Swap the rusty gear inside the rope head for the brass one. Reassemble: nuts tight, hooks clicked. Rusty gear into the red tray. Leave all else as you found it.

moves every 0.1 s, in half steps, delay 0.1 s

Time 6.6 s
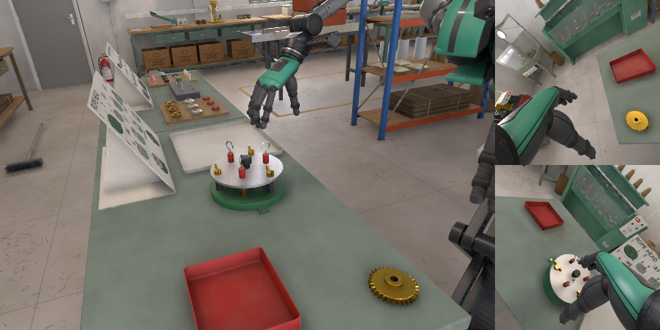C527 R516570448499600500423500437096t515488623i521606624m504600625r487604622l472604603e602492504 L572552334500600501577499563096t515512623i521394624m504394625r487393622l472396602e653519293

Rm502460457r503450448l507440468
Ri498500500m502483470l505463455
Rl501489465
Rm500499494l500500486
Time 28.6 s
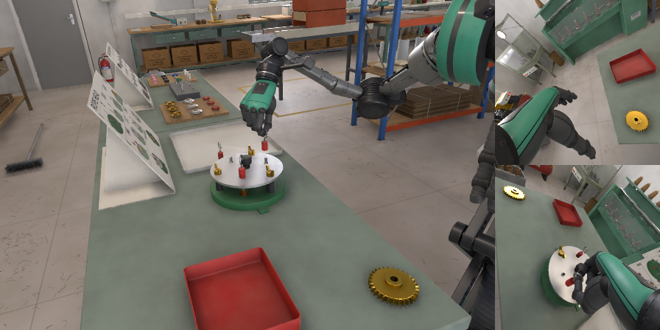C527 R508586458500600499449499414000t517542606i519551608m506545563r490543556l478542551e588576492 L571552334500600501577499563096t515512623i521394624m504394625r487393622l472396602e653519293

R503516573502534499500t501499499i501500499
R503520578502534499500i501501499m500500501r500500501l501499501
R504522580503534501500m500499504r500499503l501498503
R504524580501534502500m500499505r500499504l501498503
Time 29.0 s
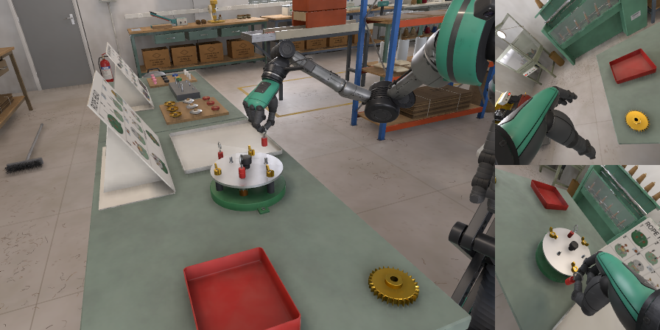C527 R508590475500600500428500431000t517540605i520553607m506545563r490543557l478542551e597580492 L571552334500600501577499563096t515512623i521394624m504394625r487393622l472396602e653519293

R503526578500534500500m500499504r500499503l501499503
R504528575500534500500t501508496i501492496m500499503r500499502
R505528572502534499500t503515490i503486490m500500501l500500501
R504528566503536501500t503516489i502485489m500501497r499501498l500501498
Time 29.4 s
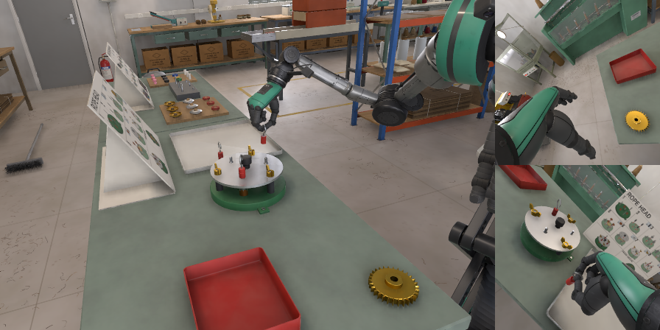C527 R509596491500600499413500450000t517542605i522551606m506544567r490541560l479541554e603582491 L571552334500600501577499563096t515512623i521394624m504394625r487393622l472396602e653519293

R504530557503534501500t502511492i500491493m500500497r500501497
R503532548500534500500t503506496i502494496m500500497
R501530536500534500500t502501499i501499499m500500497r500501498l500501498
R502530524500534500500t501498500i499502501r499501498
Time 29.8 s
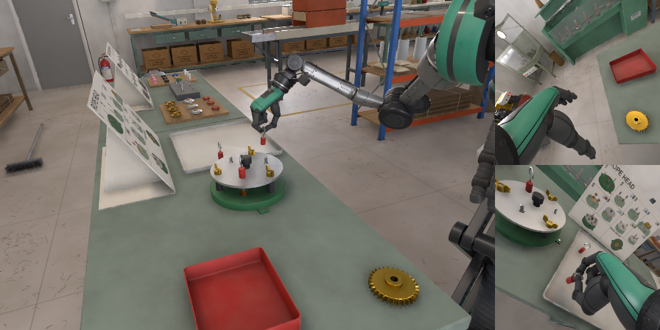C527 R510602500500600499405500470000t517542604i523550606m506544564r490542557l479542552e606584490 L572552334500600501577499563096t515512623i521394624m504394625r487393622l472396602e653519293

R500526513501526502500m500501500r499500500l500499500
R500522504501514502500m500500503r500499502l501499502
R500514500t501503498i501497498m500499505r500499503l501499503
R502510499t502511494i502490493
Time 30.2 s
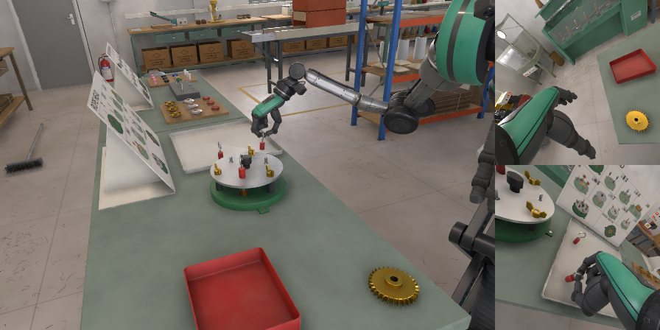C527 R510607502500600500401500485000t517540604i521552607m506544565r490542558l479541553e609587487 L571552334500600501577499563096t515512623i521394624m504394625r487393622l472396602e653519293

Rt501509495i501491494r500500502
Rt501500499i501501499m500500504r500499503l500500502
R500500500t501491502i500511502m500500502r500498504l501498503
Rt500487503i499514502m500498504r500500503l501498504
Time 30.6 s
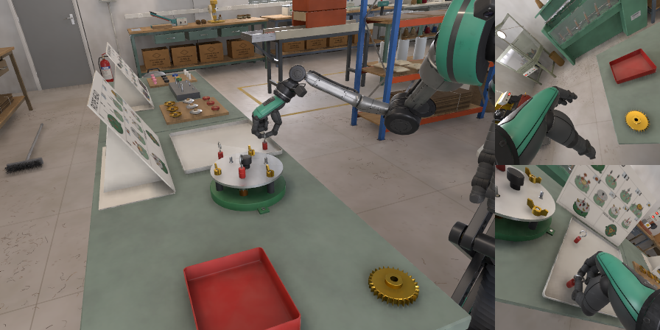C527 R510608502500600500401499485000t517541603i520552606m506543569r490541561l479541555e609587487 L571552334500600501577499563096t515512623i521394624m504394625r487393622l472396602e653519293

Rt499490502i498510502m500500505r500500502l500499504
Rt500496501r500500502l500500502
Ri499500500m500501502r500500502l500500502
Rt501501500i500499500m500501502r500500502
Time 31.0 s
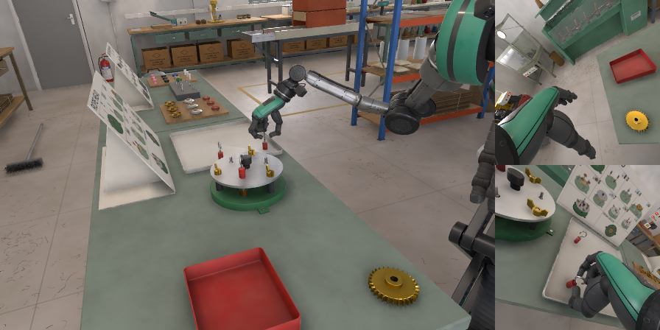C527 R510608502499600500401499485009t517530606i518564608m506543573r490541565l479539559e609587487 L572552334500600501577499563096t515512623i521394624m504394625r487393622l472396602e653519293

Rt500501500m500501502
Rt500501500i500499500m500501503
Rt500501500i500499500
R500494500t500499500i500501500m499500503
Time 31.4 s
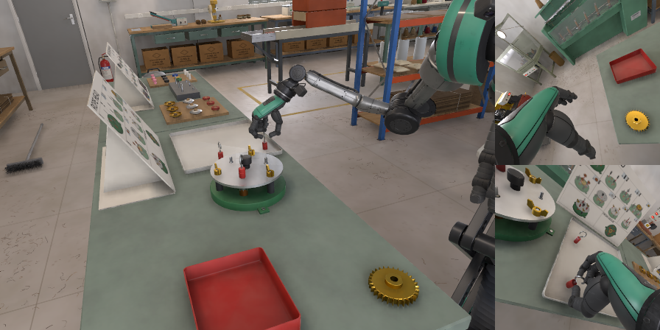C527 R510607502499600500401499485008t517531606i518563608m507544574r490541566l479539560e609587487 L572552334500600501577499563096t515512623i521394624m504394625r487393622l472396602e653519293

R500482500
R500464500t500499500i499501500
R500446500m500500499
R495442478499504498500
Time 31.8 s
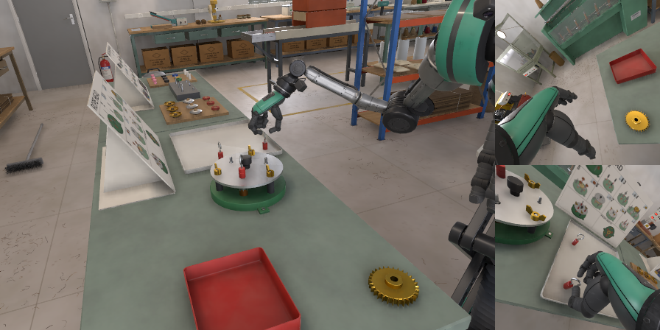C527 R510603502499600500401499485009t517530606i518564608m506544576r490541566l479539560e609586488 L571552334501600501577499563096t515512623i521394624m504394625r487393622l472396602e653519293

R485450435499512498500m500500498
R479462407500516500500
R478468400500512500500
R479472407500508500500
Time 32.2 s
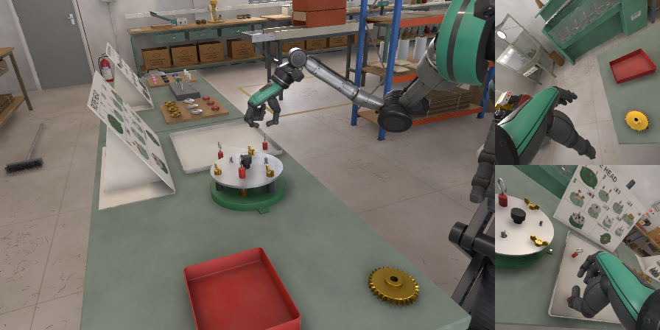C527 R507593489500600500400500493009t517530606i518564608m506544574r490541566l479539560e605585488 L571552334500600501577499563096t515512623i521394624m504394625r487393622l472396602e653519293

R481476410500508500500
R481478410500508500500
R480480408500506500500
R480480408500506500500
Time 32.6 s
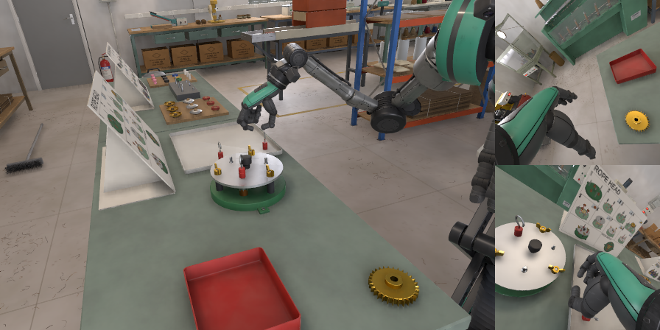C527 R503588471500600500400500499009t517530606i518564608m506544574r490541566l479539560e598585486 L572552334500600500577499563096t515512623i521394624m504394625r487393622l472396602e653519293

R480480408499506498500
R480480408498508501500
R478482409498508501500
R480482408498508501500
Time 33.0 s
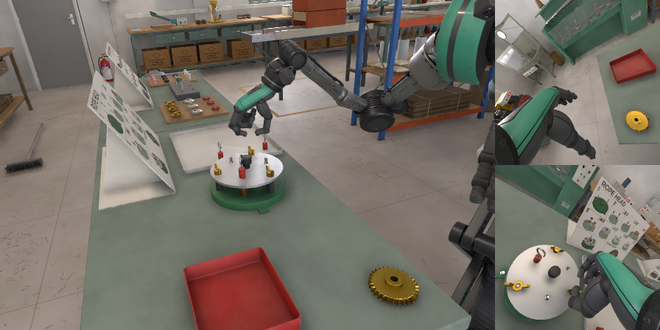C527 R498584449500600500400500504009t517530606i518564608m506544574r490541566l479539560e585582483 L571552334500600500577499563096t515512623i521394624m504394625r487393622l472396602e653519293

R480480408500508500500
R481480415500510500500
R482480425500512500500
R487488450498510501500e464482479
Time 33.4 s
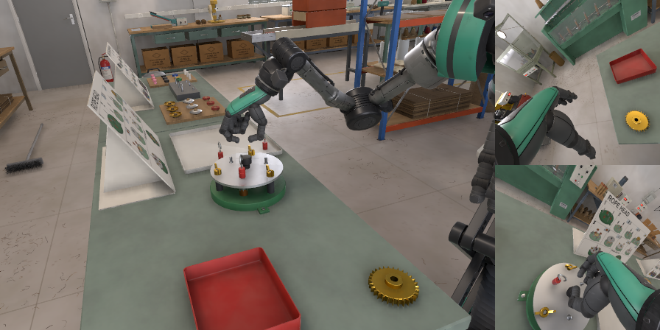C527 R494581434500600501401500510009t517530606i518564608m506544574r490541566l479539560e575579478 L571552334500600500577499563096t515512623i521394624m504394625r487393622l472396602e653519293

R490504481
R493516504
R496516509
R498508505
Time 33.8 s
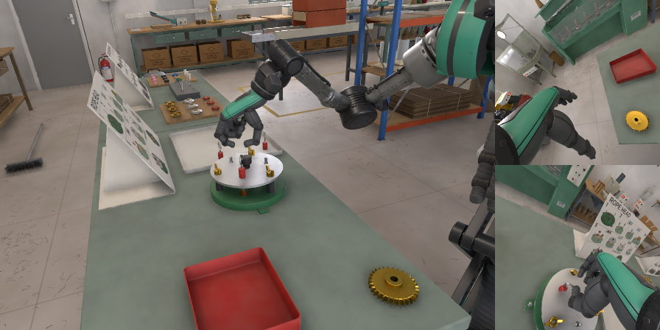C527 R492582430500600500401500514009t517530606i518564608m506544574r490541566l479539560e571577476 L571552334500600501577499563096t515512623i521394624m504394625r487393622l472396602e653519293

R498504501500500500500
hold
hold
hold
R504510500
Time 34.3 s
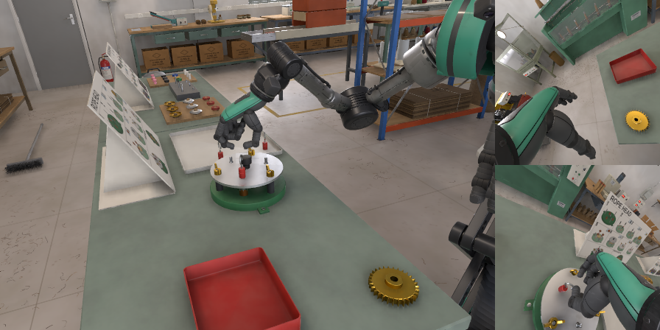C527 R492583430500600500401500514009t517530606i518564608m506544574r490541566l479539560e572577476 L571552334500600501577499563096t515512623i521394624m504394625r487393622l472396602e653519293

R505520497
R504526498
R502524499
R500522500
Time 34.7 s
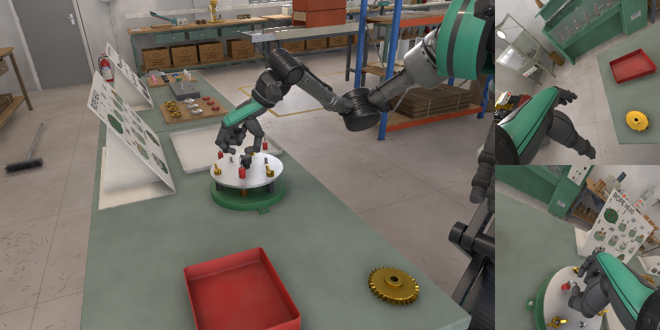C527 R493587430500600500401500514009t517530606i518564608m506544574r490541566l479539560e574579476 L571552334500600501577499563096t515512623i521394624m504394625r487393622l472396602e653519293

R500518500
R500512500
R500508500
R500506500
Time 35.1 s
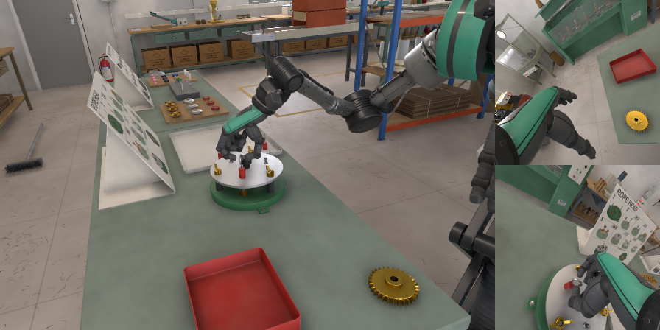C527 R492590430500600500401500514009t517530606i518564608m506544574r490541566l479539560e575580476 L571552334500600501577499563096t515512623i521394624m504394625r487393622l472396602e653519293

R500506500
hold
hold
Rt500502500i500497500
Rt500505500i500495500
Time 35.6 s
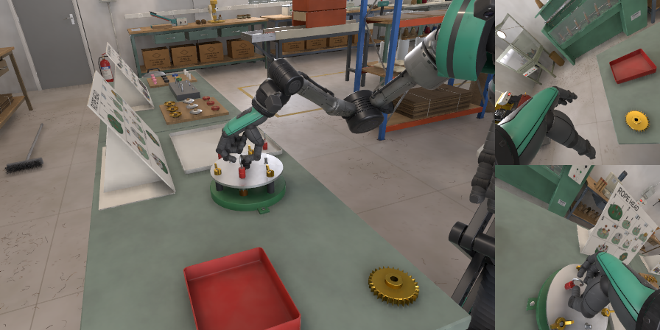C527 R492591430500600500401500514008t517530606i518564608m506544574r490541566l479539560e576580476 L571552334500600501577499563096t515512623i521394624m504394625r487393622l472396602e653519293

hold
Ri501495499
Ri501495499
Rt500501500i500495500
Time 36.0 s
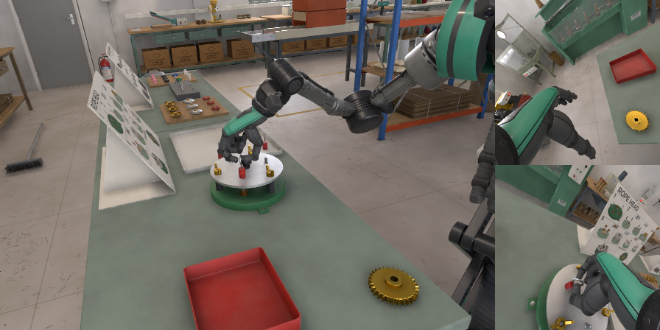C527 R492591430500600500401500514001t517535606i519558608m506543574r490541566l479539560e576580476 L571552334500600501577499563096t515512623i521394624m504394625r487393622l472396602e653519293

Rt500502500i500496500
Rt500503500i500496500
Rt500503500i500496499
Rt500503500
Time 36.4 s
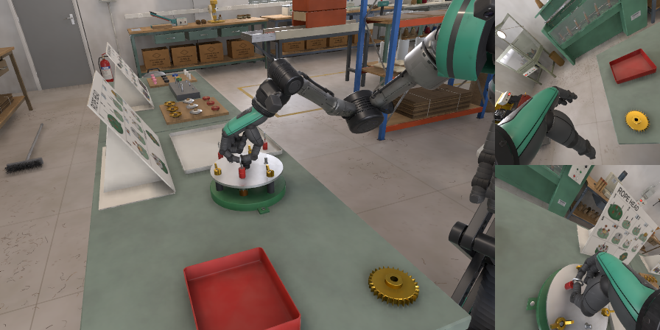C527 R492591430500600500401500514000t517537606i519554608m506543574r490541566l479539560e576580476 L571552334500600501577499563096t515512623i521394624m504394625r487393622l472396602e653519293

Rt500504500i500498500
R500494500t500504500
R500490500t500500499i500500499
R500490500t501505497i501494496m500500499r500500499l500500499
Rt502511493i503487492m500500497r500500497l500500497
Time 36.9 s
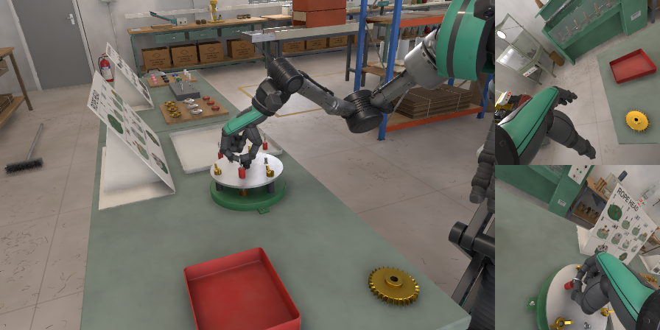C527 R492590430500600500401500514000t517540606i519553608m506543574r490541566l479539560e575580476 L571552334500600501577499563096t515512623i521394624m504394625r487393622l472396602e653519293

Rt502514491i503486491l501500497
Rt502515489i503486490m500500497r500500497
Rt503518487i504484487m500500497r500500497l501501497
R502490499t503519486i504483486m500500497
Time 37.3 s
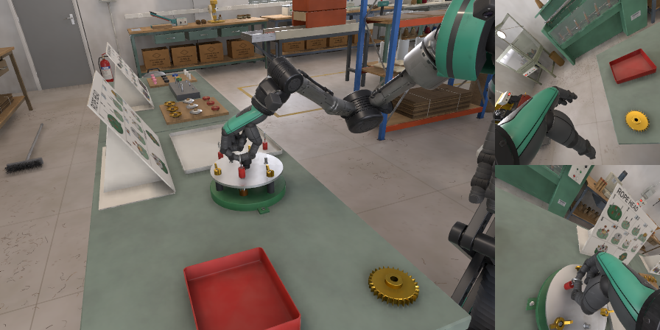C527 R492590430500600500401500514000t518541606i519550607m506543570r490541562l479539557e575580476 L571552334501600501577499563096t515512623i521394624m504394625r487393622l472396602e653519293

R502486499t503520486i504482486m500500497r500500497l500500498
R502482499m500500497r500501497l500500498
R503486501t503518487i504484488m500500497l500500498
R501486502t502516489i503486489m500501498r500501498l500501498
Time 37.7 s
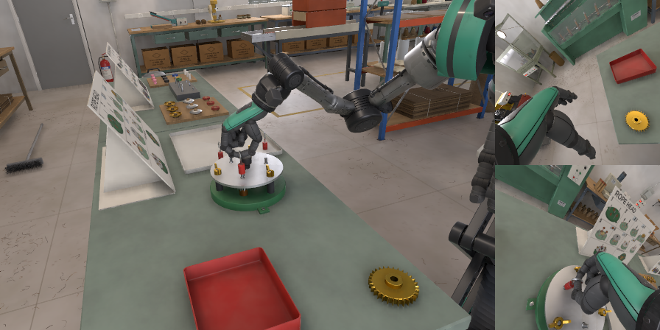C527 R493588430500600500401500514000t518542606i519550608m506543566r490541559l479540554e574579476 L572552334500600501577499563096t515512623i521394624m504394625r487393622l472396602e653519293

R499484503r500501499
R499478512t502514491i503488491m500501499r500501499l500501499
R501474527t502511494i502491494m500501499r499501499l500501499
R502476554t501508495i501493495
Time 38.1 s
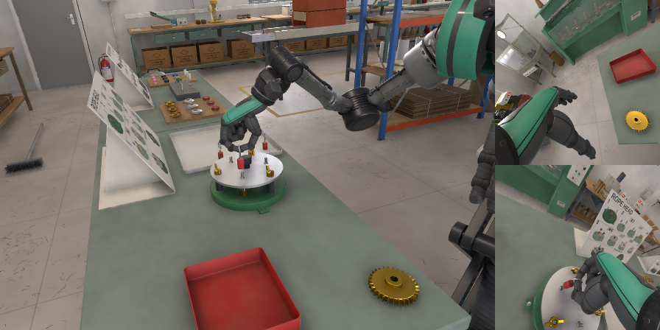C527 R492584432500600500401500514000t517541607i519551608m506544564r490542557l478541552e573578476 L571552334501600501577499563096t515512623i521394624m504394625r487393622l472396602e653519293

R502480579t501509495
R501488598i501492494
R499496607t502511493i499491494
R499506612t503513491i500489492
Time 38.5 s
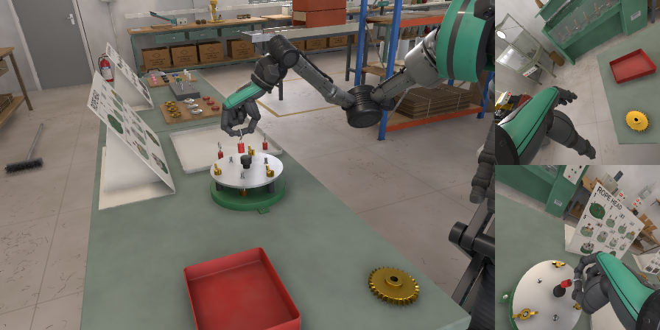C527 R493581448500600500401500514000t516542606i521551607m506545563r489543557l478541551e577578481 L571552334500600501577499563096t515512623i521394624m504394625r487393622l472396602e653519293

R500512609t504515490i503486490m500500499
R500518609t505517488i504484488r500501499
R501526606t505518487i504483487
R500534605t504516489i503486489m500500501
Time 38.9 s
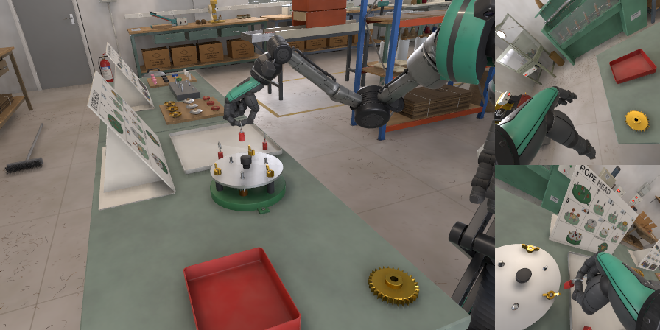C527 R492585473500600499401500514000t516542606i519551608m506545563r490543556l478541551e587581486 L571552334500600501577499563096t515512623i521394624m504394625r487393622l472396602e653519293

R499544598t504515490i503487490r500499501
R499556591l501500501
R500568580t504514491i503487491m500500501
R500570555r500500501e526510502
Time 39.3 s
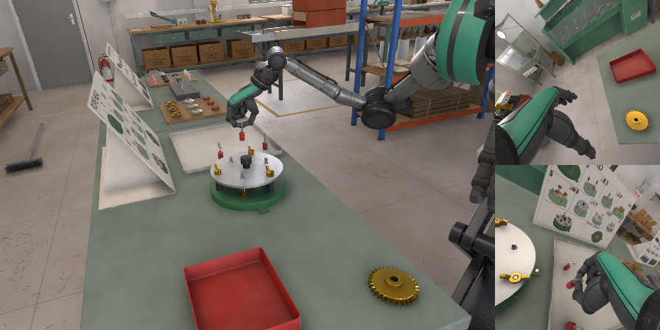C527 R492596492500600499401500513000t516542606i519551608m506545564r490542557l478541552e593583487 L571552334500600501577499563096t515512623i521394624m504394625r487393622l472396602e653519293

R501564531503502501500m500499501e522510499
R499548512t504512492i503490492m500499501e516508496
R501532502t503510493i502491493m500500502r500500501l500499501
R499516498t503508495i502493495m500500501
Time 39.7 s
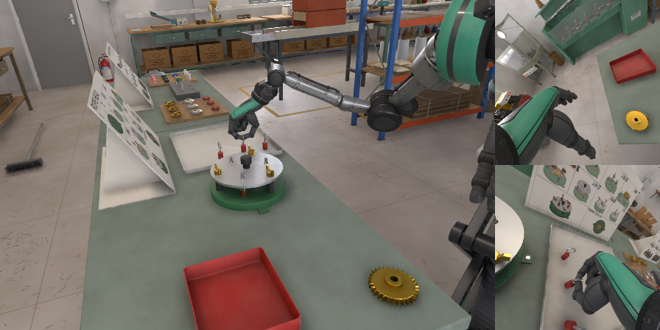C527 R492606496500600500401500514000t516542606i519550608m506544565r490542558l479541553e596584487 L571552334500600501577499563096t515512623i521394624m504394625r487393622l472396602e653519293

R500510500t503507496i501494496
R500504500t503503497i501498497m500500502r500499501l500500501
Rt502496500i499505499r500498503l500500502
Rt502491500i499510500m500500507r500499503l501499505
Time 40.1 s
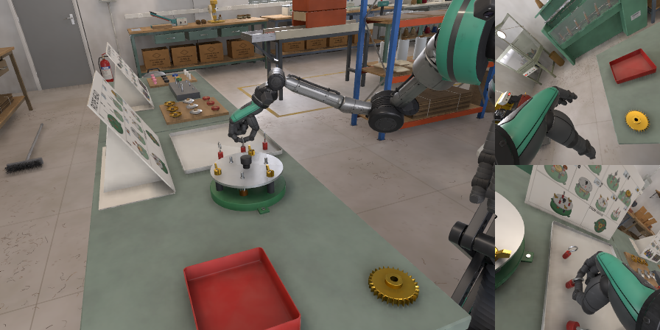C527 R492608496500600500401500514000t516541606i519552607m506544567r490541560l478540554e596584486 L571552334500600501577499563096t515512623i521394624m504394625r487393622l472396602e653519293

hold
Ri499506501m500500505r500500502l501499504
Rr500500502l500500502
Rt500499500m500500502r500500502
Rr500500502
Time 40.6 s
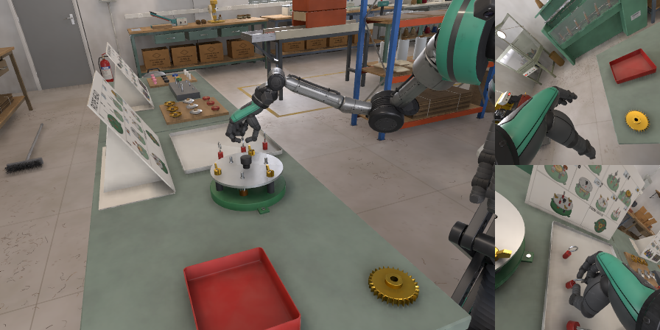C527 R492608496500600500401500514004t518533606i518561608m506544573r490541563l479539559e596584486 L571552334500600501577499563096t515512623i521394624m504394625r487393622l472396602e653519293

Rr500500502
hold
hold
R500480500t500498500i500502500
R500458500
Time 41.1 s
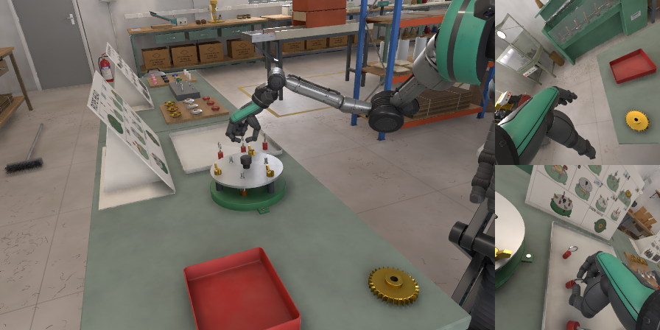C527 R492608496500600500401500514005t517533606i518561608m506544574r490541566l478539559e596584486 L572552334500600501577499563096t515512623i521394624m504394625r487393622l472396602e653519293

R500436500
R500432500
R500452500
hold
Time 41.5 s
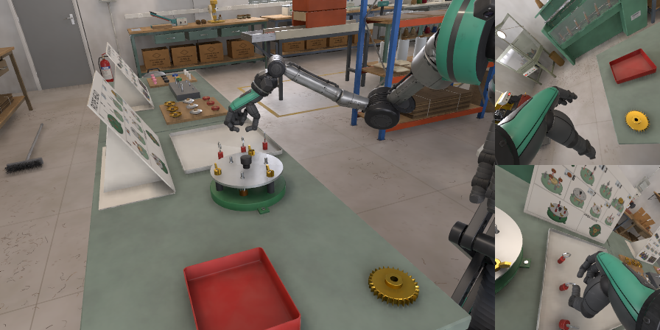C527 R492597496500600500401500514007t517531606i518563608m506544575r490541566l478539559e594582488 L571552334500600501577499563096t515512623i521394624m504394625r487393622l472396602e653519293

hold
hold
Rt500499501i500502502
Rt501492510i499510511m499501510
Rt501481517i500524517m498513533
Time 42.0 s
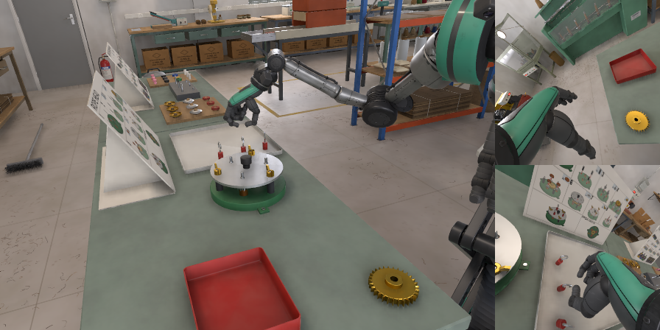C527 R492595496500600500401500514009t517530607i518565610m506544575r490541566l478539559e593581489 L571552334500600501577499563096t515512623i521394624m504394625r487393622l472396602e653519293

Rt499467516i503533513m499543547
Rt498468508i504528505m501557537
Rt498478500i506514500m502545516
Rt498489498i504507499m501525502
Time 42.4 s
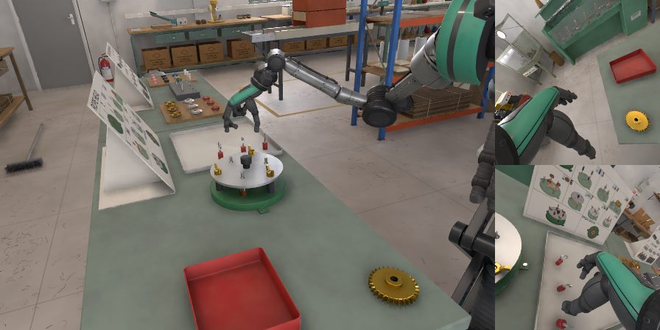C527 R492595496500600500401500514077t517499625i520599626m505582624r490541566l478539559e593581489 L571552334500600501577499563096t515512623i521394624m504394625r487393622l472396602e653519293

hold
Rm500504499
R502496495499500503500t500507501i500496500m500497499
R502488483499500507500t500514501i500490500m500490499
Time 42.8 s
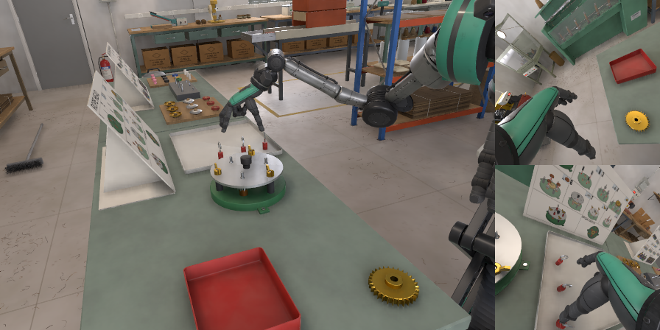C527 R492595496500600500401500514096t515488623i524604625m506606626r490541566l478539559e593581489 L571552334500600501577499563096t515512623i521394624m504394625r487393622l472396602e653519293

R503480464502498512500t500515501i500490500m500488500
R503474442501498515500t500512500i500493499m500487500
R503470421502498517500t500512500i500492499m500487500
R502466408502498517500t500507500i500489500m500488500
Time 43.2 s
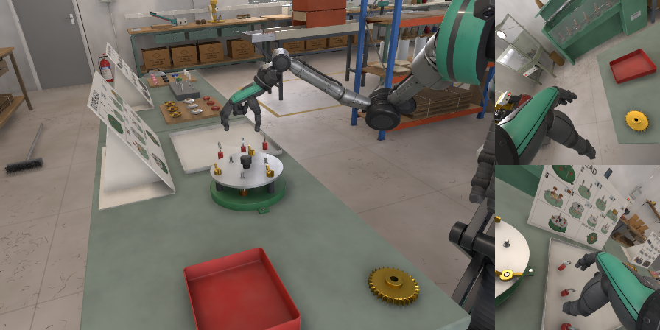C527 R492591490492600501401492514074t515504624i523592626m506593625r490541566l478539559e595584487 L571552334500600501577499563096t515512623i521394624m504394625r487393622l472396602e653519293

R502466403502498517500t500506500i500489500m500494500
R502472412502498520500t500503500i500495500m500495500
R501484431502498520500t500501500i501500500m500499500
R497502465t500512499i500495500m500493499r500500499l501500499
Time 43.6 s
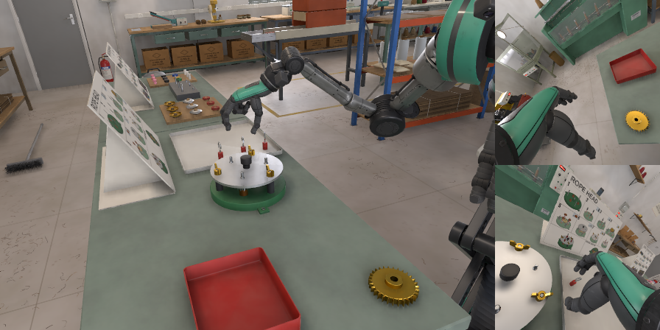C527 R492584469478597503403477512053t515513624i523581625m506581625r490541566l478539559e597588482 L571552334501600501577499563096t515512623i521394624m504394625r487393622l472396602e653519293

R494514494500500504500t500501500i500498500m500498500r500499500l501500500
R492518507i500499500
R494512506r500500501
R497504504
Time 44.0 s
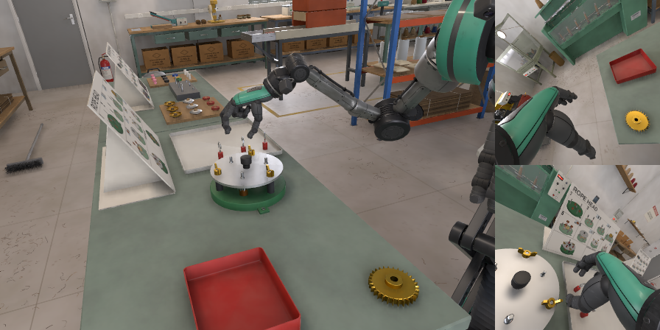C527 R491587467474597504404474512048t515516624i524579625m506579625r490540566l479539559e598589481 L571552334500600501577499563096t515512623i521394624m504394625r487393622l472396602e653519293

hold
hold
R482508471
R465516448
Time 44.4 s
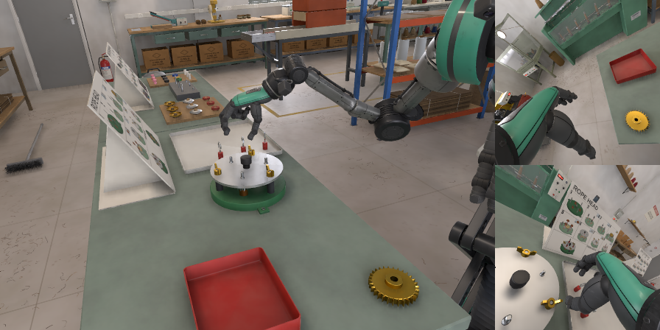C527 R491587467474597503404474512050t515514624i524579625m506579625r490540566l479539559e597589480 L572552334500600501577499563096t515512623i521394624m504394625r487393622l472396602e653519293

R470520457e476498493
R488522482
R500524496
R506522494
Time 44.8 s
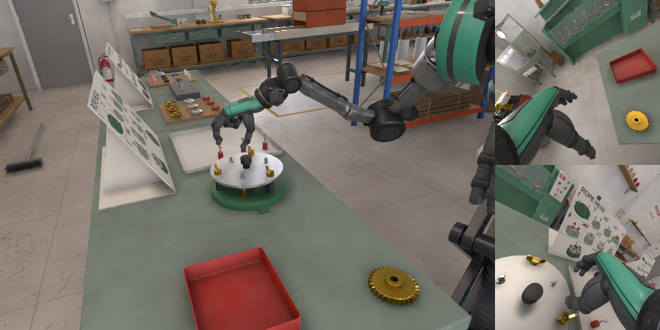C527 R486591460475597504404474512050t515514624i524579625m506579625r490540566l479539560e594589479 L571552334501600501577499563096t515512623i521394624m504394625r487393622l472396602e653519293

R514514488
R524506480
R530500484
R535498493
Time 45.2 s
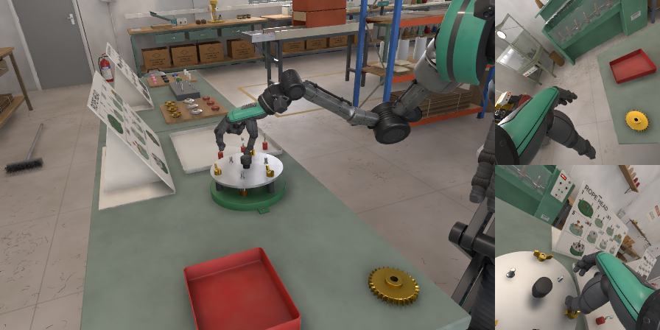C527 R488594458474597503404474512050t515514624i524579625m506579625r490540566l479539560e597590478 L571552334500600501577499563096t515512623i521394624m504394625r487393622l472396602e653519293

R533500507
R529500516t499497500
R521500527
R514498534t498497500
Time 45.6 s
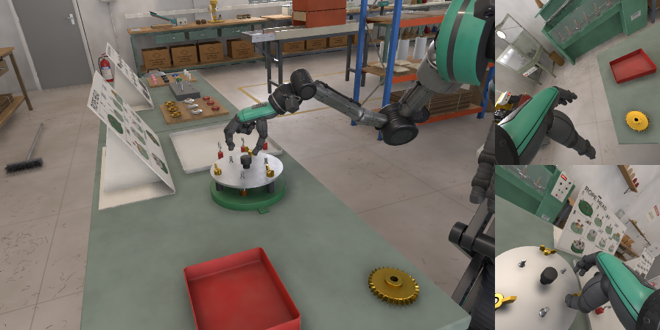C527 R495594458474597503404474512048t517516624i524579625m506579625r490540566l479539560e604591479 L571552334500600501577499563096t515512623i521394624m504394625r487393622l472396602e653519293

R499498539t497497500
R484498543
R470498532
R458500516t496501500
